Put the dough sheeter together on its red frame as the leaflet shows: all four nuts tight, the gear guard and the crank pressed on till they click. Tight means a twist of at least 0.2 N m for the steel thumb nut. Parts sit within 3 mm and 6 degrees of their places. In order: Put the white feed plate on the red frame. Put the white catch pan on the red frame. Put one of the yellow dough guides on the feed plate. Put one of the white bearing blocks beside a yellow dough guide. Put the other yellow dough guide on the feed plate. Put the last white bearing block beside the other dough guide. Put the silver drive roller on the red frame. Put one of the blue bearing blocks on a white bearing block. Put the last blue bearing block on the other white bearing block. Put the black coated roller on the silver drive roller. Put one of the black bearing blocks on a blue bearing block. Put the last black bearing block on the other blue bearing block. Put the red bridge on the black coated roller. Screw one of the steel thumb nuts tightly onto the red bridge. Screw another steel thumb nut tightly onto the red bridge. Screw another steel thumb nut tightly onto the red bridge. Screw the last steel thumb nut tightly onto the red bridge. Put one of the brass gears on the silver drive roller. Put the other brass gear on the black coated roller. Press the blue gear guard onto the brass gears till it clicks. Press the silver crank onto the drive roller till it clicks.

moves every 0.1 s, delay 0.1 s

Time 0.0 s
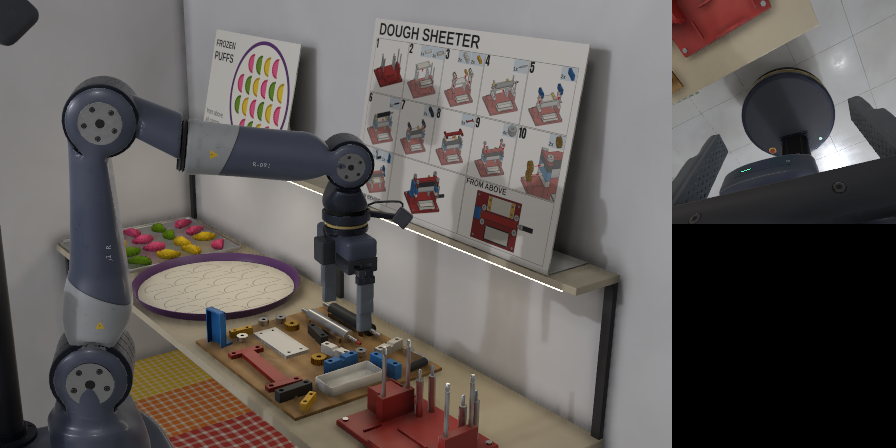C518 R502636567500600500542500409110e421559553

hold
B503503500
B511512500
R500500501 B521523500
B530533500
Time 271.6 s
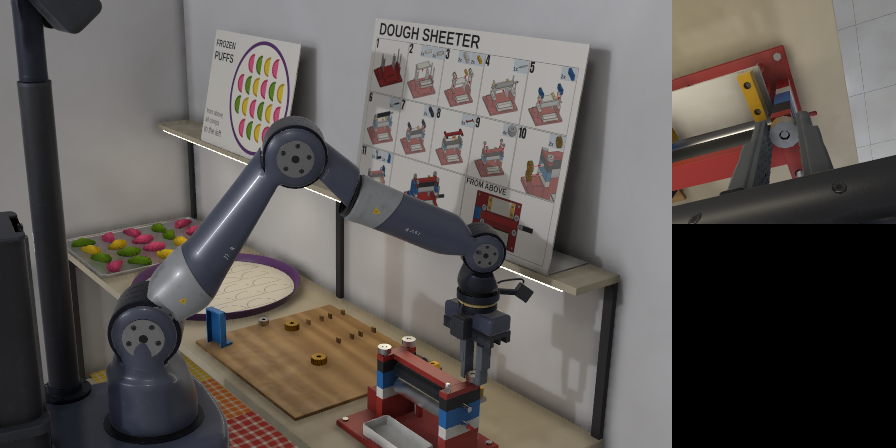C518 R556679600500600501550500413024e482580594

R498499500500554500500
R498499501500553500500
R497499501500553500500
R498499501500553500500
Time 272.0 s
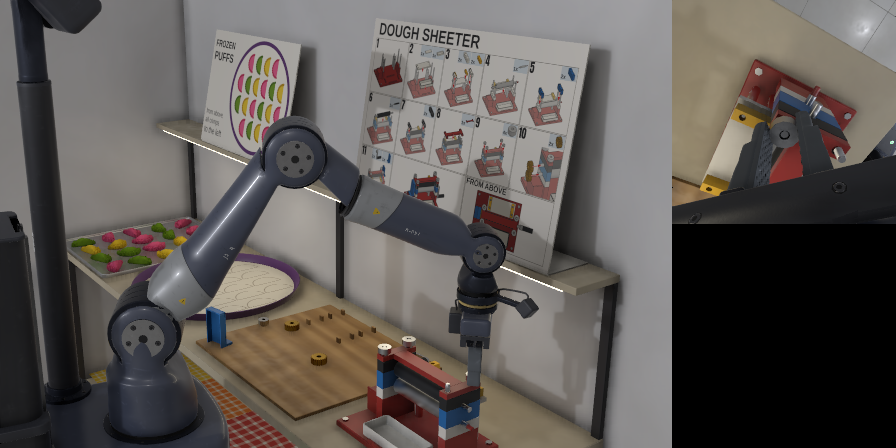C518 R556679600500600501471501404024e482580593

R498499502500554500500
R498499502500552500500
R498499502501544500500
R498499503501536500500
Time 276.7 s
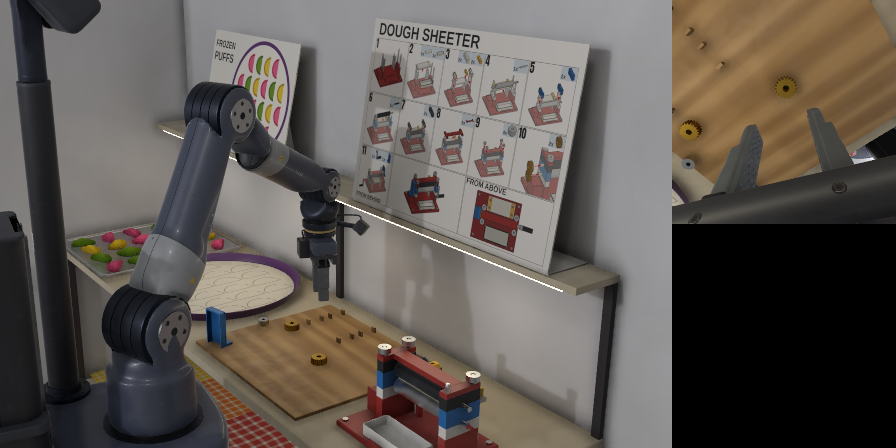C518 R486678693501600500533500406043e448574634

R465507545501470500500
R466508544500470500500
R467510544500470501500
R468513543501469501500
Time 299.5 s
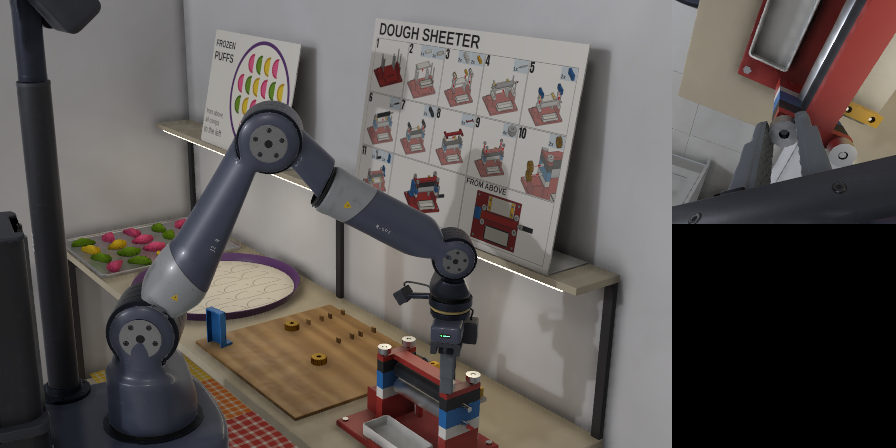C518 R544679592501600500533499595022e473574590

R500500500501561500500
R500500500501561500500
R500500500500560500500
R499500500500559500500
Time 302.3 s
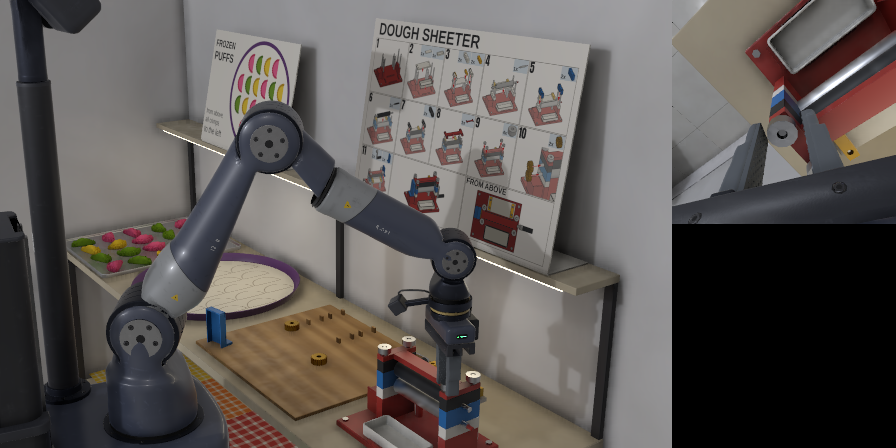C518 R544679592501600500477500597033e473574590

hold
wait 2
R500499500500475500500
R500499500500451500500
R499500500500441500500
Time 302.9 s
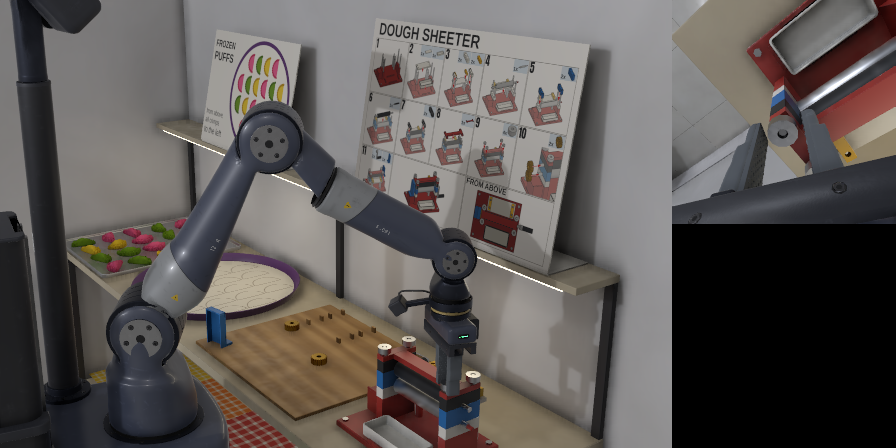C518 R544679592501600500464500593033e473574590

R499500500500440500500
R499499500500439500500
R499499499500439500500
R499500499500440499500
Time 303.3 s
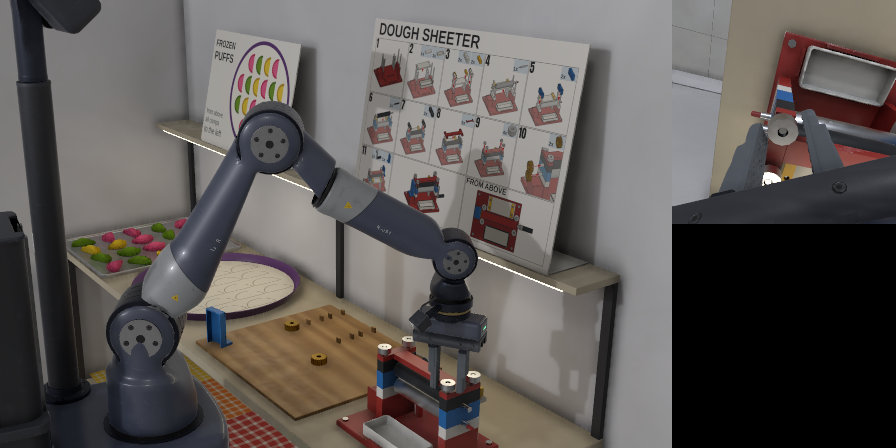C518 R544679592501600500405500530033e474574590

R499500500500440499500
R500499500500440500500
R500499500499440500500
R499500499499439500500
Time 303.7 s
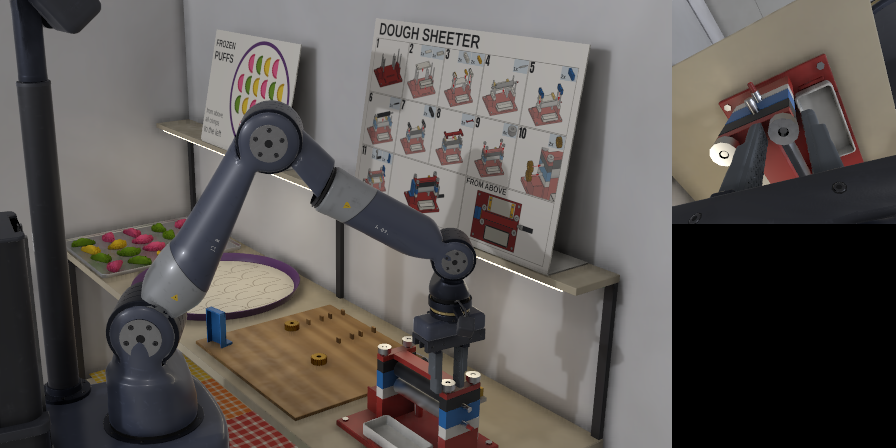C518 R544679592501600501417501445033e473574590

R499499500500440500500
R500499500500440500500
R500500500500440500500
R499500499500440500500
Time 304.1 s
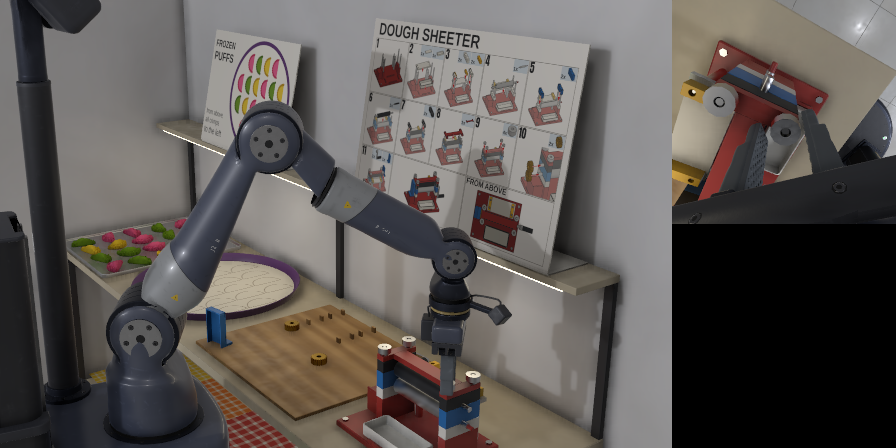C518 R544679592501600500491501400033e473574590

R499499499500441500500
R499499500499441500500
R499500500499440500500
R499500500500439500500
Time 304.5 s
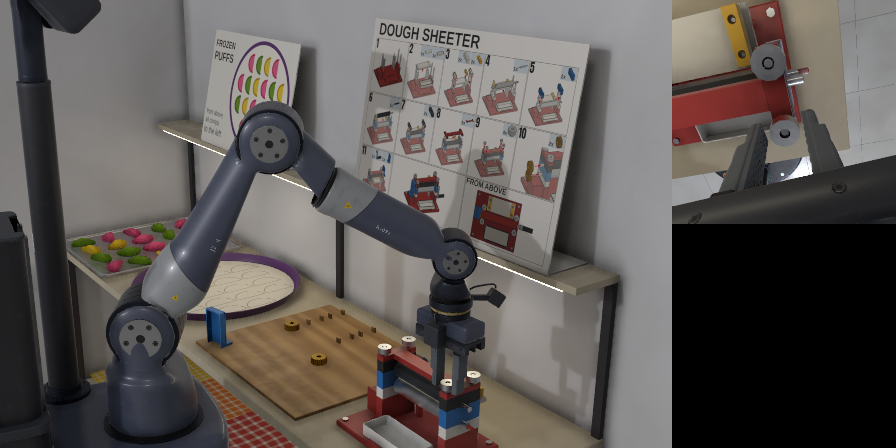C518 R544679592501600500572500431033e473574590

R499499499500439500500
R500499500500441499500
R500500500500441499500
R499500500500440500500
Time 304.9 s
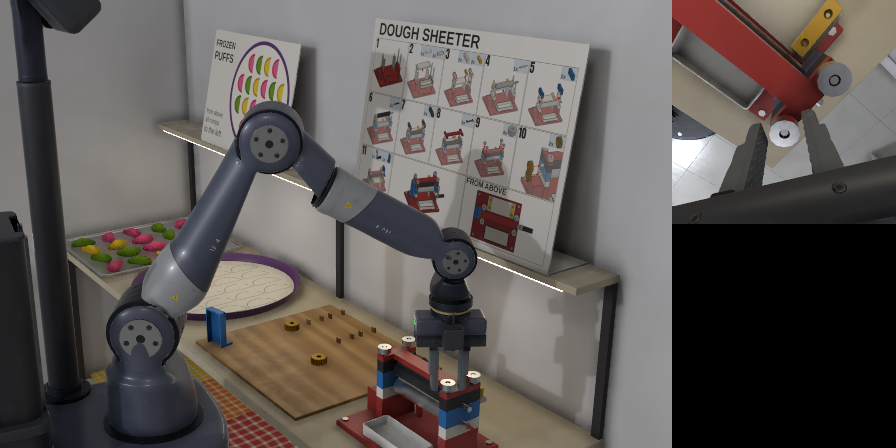C518 R544679592501600500599499514033e473574590

R499499499500441500500
R499499500500440500500
R499499500499444500483
R500500500500463499500
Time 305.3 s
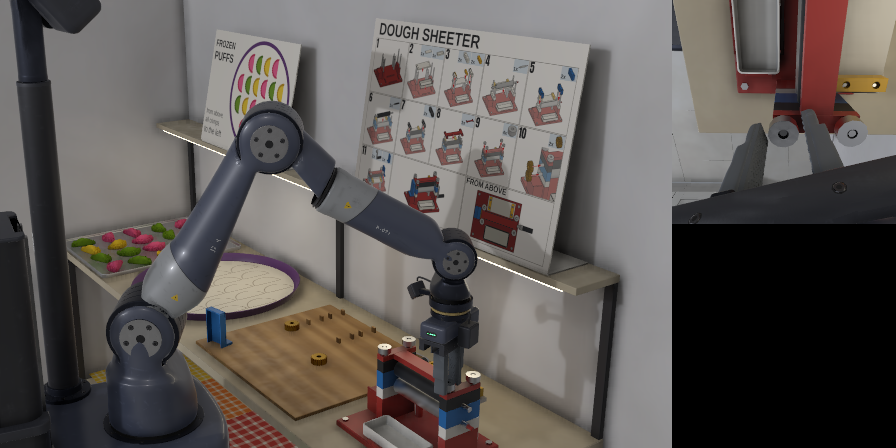C518 R544679592501600501551499586033e473574590

R500500499500486499500
R500500501500497500500
hold
R499500501500500500493
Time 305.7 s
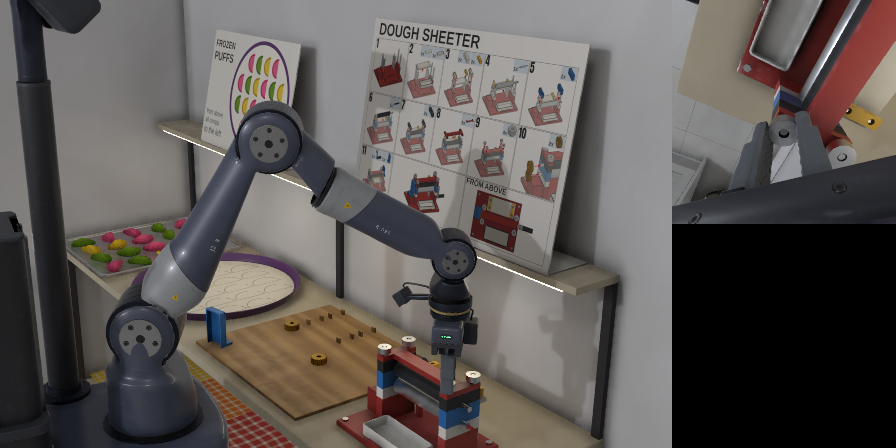C518 R544679592501600500520500598023e473574590

R499500501500500500504
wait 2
R499500501501525500500
R499500501501550500500
R499500501501560500500
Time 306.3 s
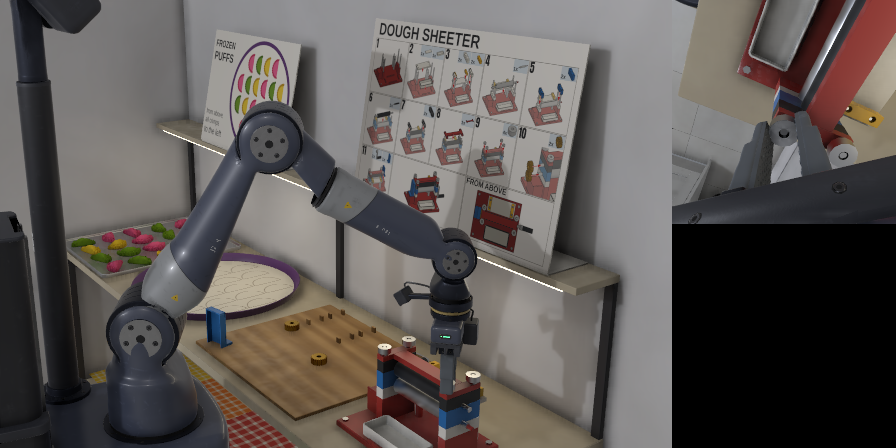C518 R544679592501600500533500594022e473574590

R499500501501561500500
R499500501501561500500
R499500501501562500500
R499500501501562500500
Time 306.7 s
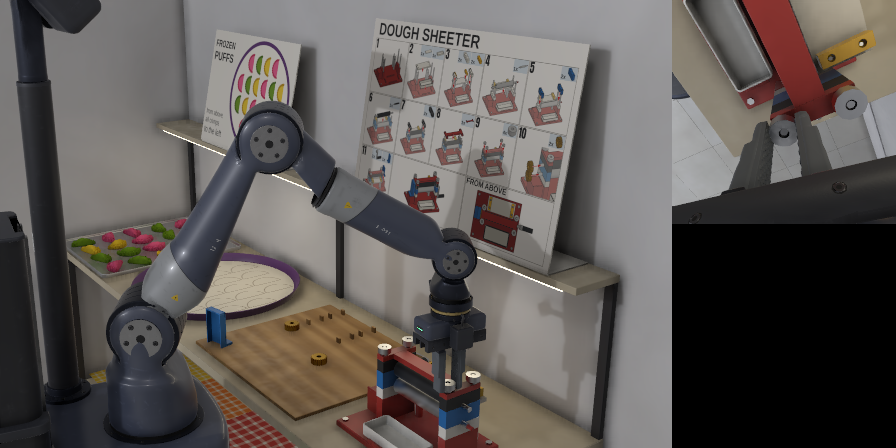C518 R544679592501600500597499523022e473574590

R499500501501561500500
R499500501501561500500
R499500501501560500500
R499500501501562500500
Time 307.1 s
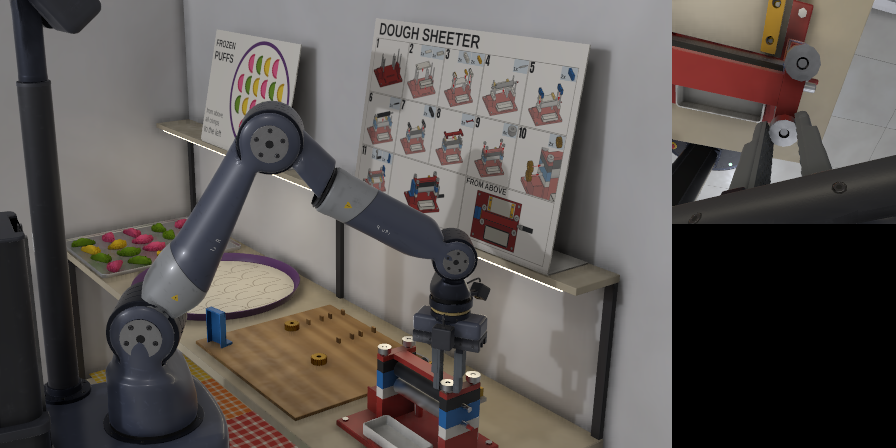C518 R544679592501600500586499448022e474574590

R499500501501561500500
R499500501501562500500
R499500501501562500500
R499500501501561500500
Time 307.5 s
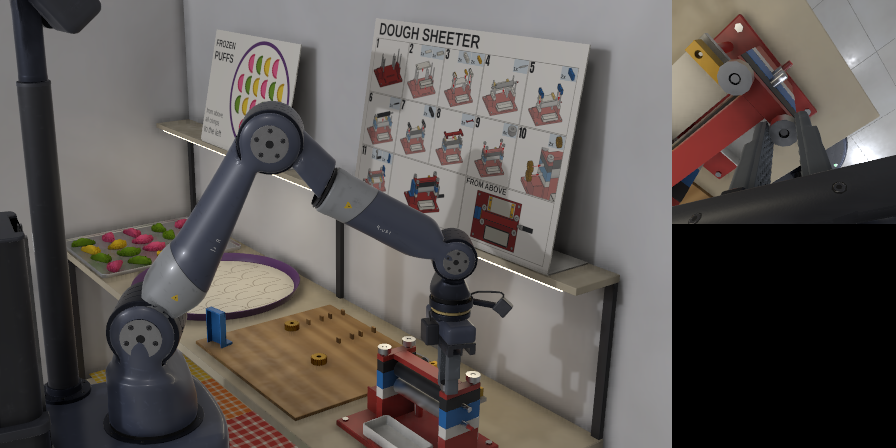C518 R544679592501600500501500400022e474574590

R499500501501561500500
R499500501501561500500
R499500501501562500500
R499500501501562500500
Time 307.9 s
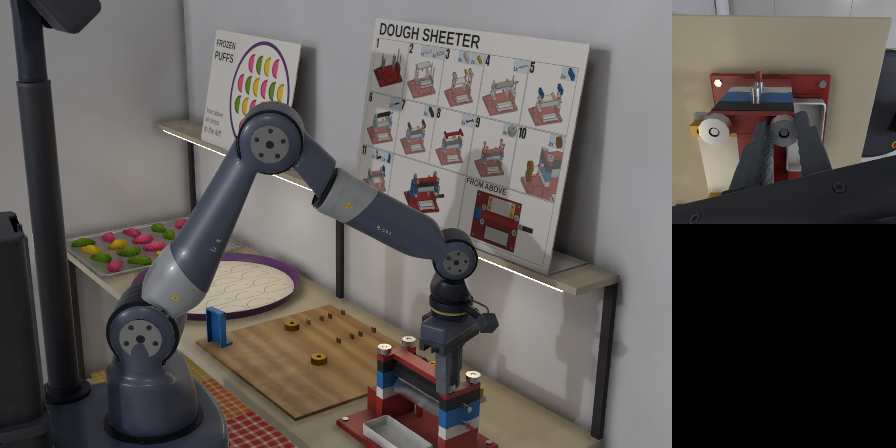C518 R544679592500600500423500436022e474574590

R499500501501561499500
R499500501501561499500
R499500501501562500500
R499500501501562500500
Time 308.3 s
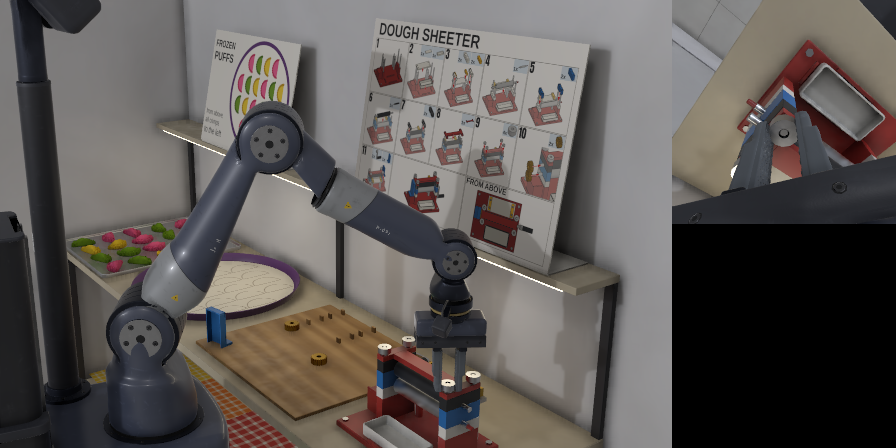C518 R544679592501600500400501509022e474574590

R499500501501561500500
R499500501501560500500
R499500501501557500511
R499500501500538500500
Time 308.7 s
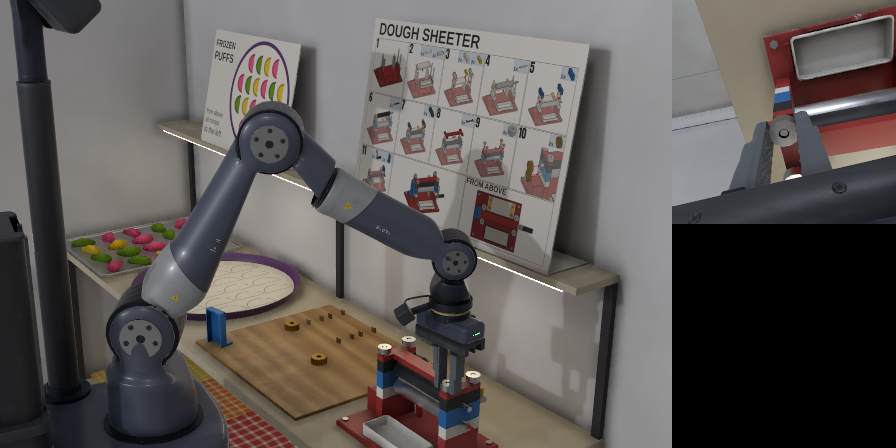C518 R544679592501600500445500583022e474574590

R499500501500515500500
R500499500
hold
hold
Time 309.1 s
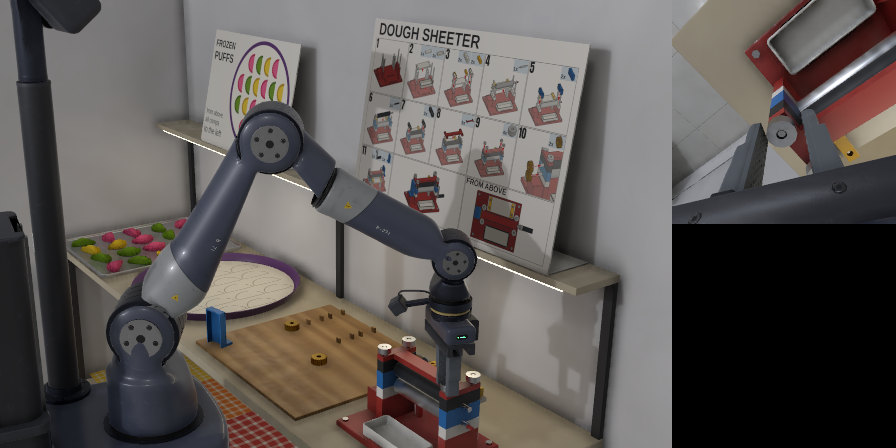C518 R544680592501600500477500597033e474574590

hold
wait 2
R499500500500476500500
R499500500500451500500
R499499499500441500500
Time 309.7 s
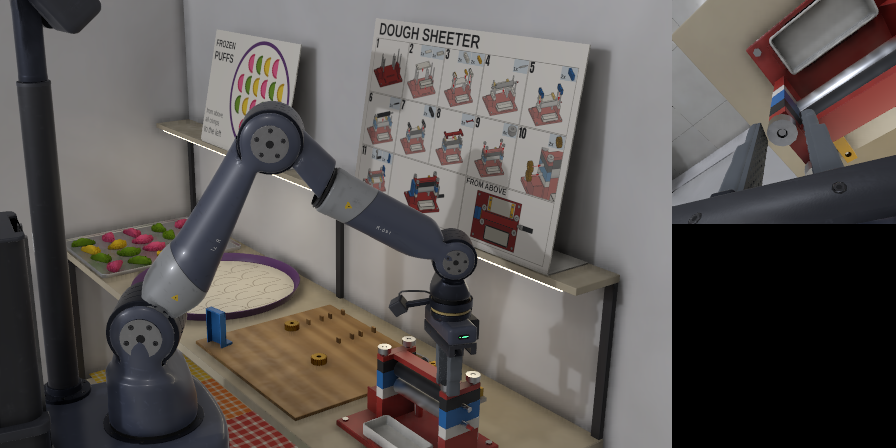C518 R544680592501600500464500593033e474574590

R499499499500441500500
R499499500500440500500
R500500500500440500500
R500500500500439500500
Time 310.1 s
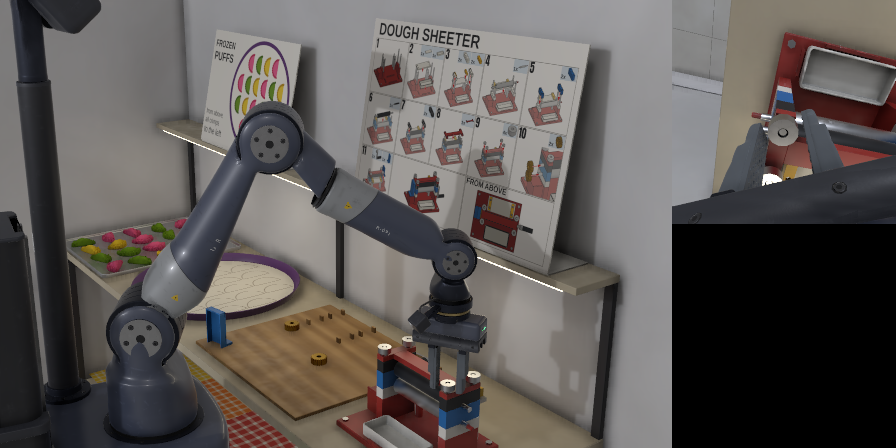C518 R544679592501600500405500532033e474574590

R499500500500441500500
R499499500500441500500
R499499499500440499500
R499499499500439499500
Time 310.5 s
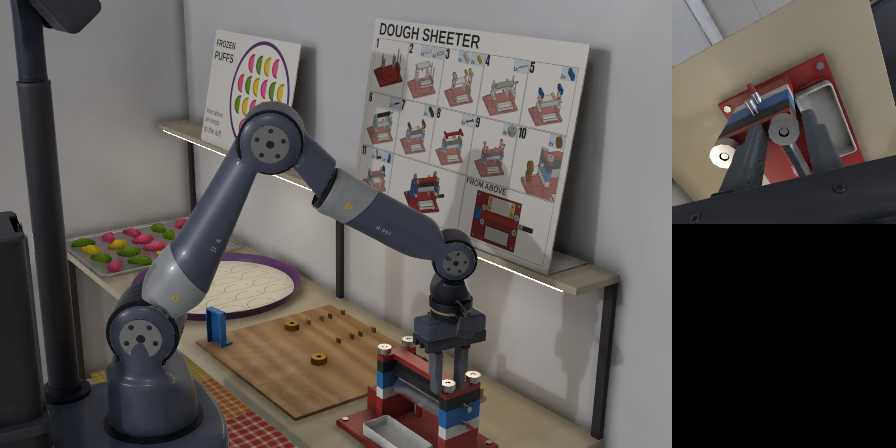C518 R544680592501600500422501437033e473574590

R499499500500440500500
R500500500499441500500
R500500500499441500500
R499499500500442500500
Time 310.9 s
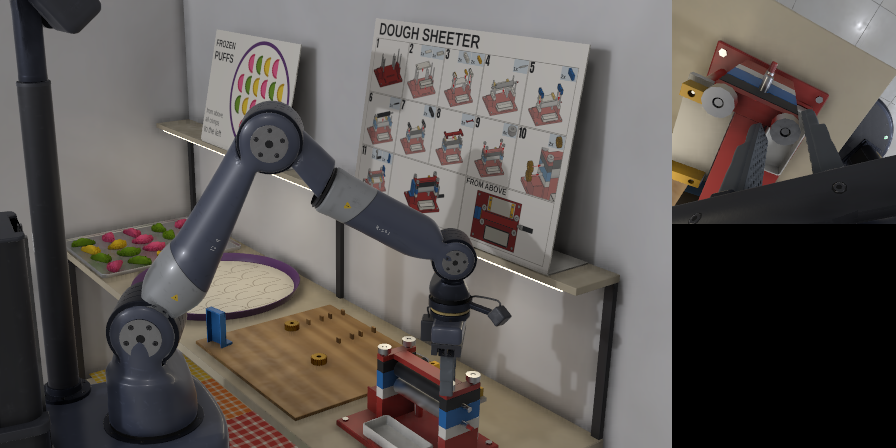C518 R544680592501600500491500400033e473574590

R499499500500441500500
R499500499500440500500
R500500499500440500500
R500499499500441500500
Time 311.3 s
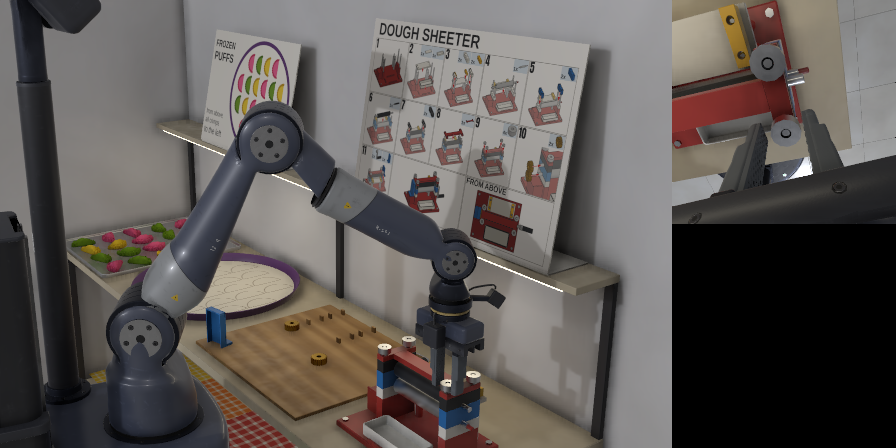C518 R544680592501600501571500430033e474574590

R499499500499445500483
R499500500499464499500
R499500500500486499500
R499499500500497500500
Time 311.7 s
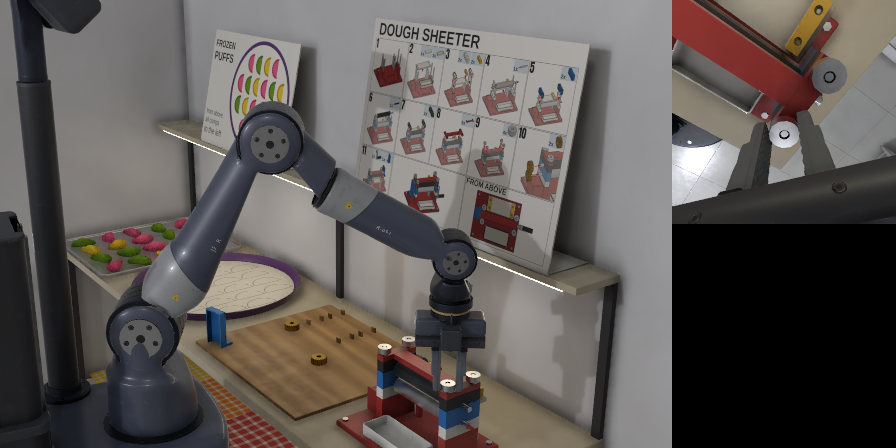C518 R544680592501600500600499496025e474574590

hold
R499499500500500500492
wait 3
R499499500501522500500
R499500500501545500500
